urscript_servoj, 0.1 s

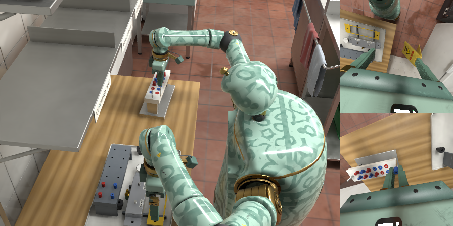R joints 109 82 -95 104 135 -121 68, 406 -467 217, 0 1 -100, 9 100 1, 12. L joints 158 53 -120 126 165 -109 98, 322 230 352, 0 0 -100, 0 100 0, 110. Torso joints 351. Base. Camera 233 870 1221, 7 -75 -66, -99 -11 2
servoj([1.9095, 1.4338, -1.6498, 1.8082, 2.3616, -2.1033, 1.1887]) # right
rq_move(228) # right
servoj([2.7521, 0.9274, -2.0975, 2.2024, 2.8736, -1.8952, 1.7095]) # left
rq_move(0) # left
set_torso([0.351])
set_base([0.000, 0.000, 0.0000])

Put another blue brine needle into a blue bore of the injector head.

servoj([1.8963, 1.4566, -1.6239, 1.6569, 2.3570, -2.1415, 1.0498]) # right
rq_move(235) # right
servoj([2.7510, 0.9262, -2.0977, 2.2009, 2.8729, -1.8953, 1.7088]) # left
set_base([0.000, 0.000, -0.0001])
